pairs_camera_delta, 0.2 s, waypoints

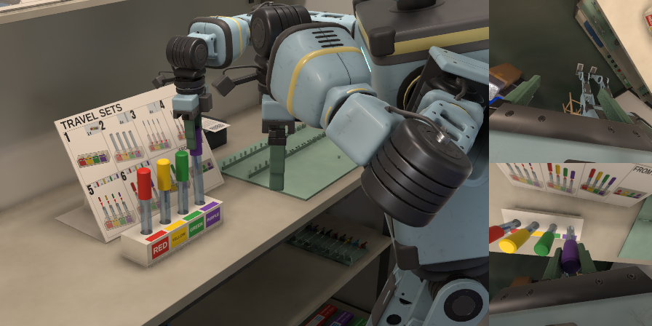R -115 -51 1590, 4 91 41, 28 -41 87, 29. L 50 4 1062, -1 92 40, 5 -40 92, 110. Base. Camera 807, 1 -92 -40

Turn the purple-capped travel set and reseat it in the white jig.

R: position x=+3 y=-1 z=+1 rotation rx=-0.6 ry=-0.6 rz=+1.3 grip=-29 | L: position x=+0 y=+0 z=+0 | base forward=+0 left=+1 turn_left=+0.0
